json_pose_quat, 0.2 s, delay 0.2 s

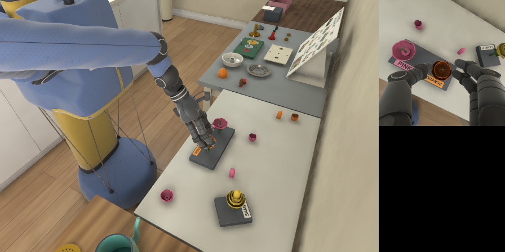R 729 -140 108, 54 10 -84, 38 -91 14, 49, tips 0 -34 179, 15 39 178, -15 36 181. Base. Camera 939 -704 749, -32 63 -70, 89 46 0
{"arm": {"position": [0.729, -0.140, 0.108], "rotation": [0.009, 0.936, 0.208, 0.285], "gripper": 0.049, "thumb": [0.000, -0.034, 0.179], "index": [0.015, 0.039, 0.178], "middle": [-0.015, 0.036, 0.181]}, "base": [0.000, 0.000, 0.000]}

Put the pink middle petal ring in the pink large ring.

{"arm": {"position": [0.729, -0.141, 0.113], "gripper": 0.052, "thumb": [0.000, -0.038, 0.177], "index": [0.015, 0.038, 0.178], "middle": [-0.015, 0.036, 0.179]}}
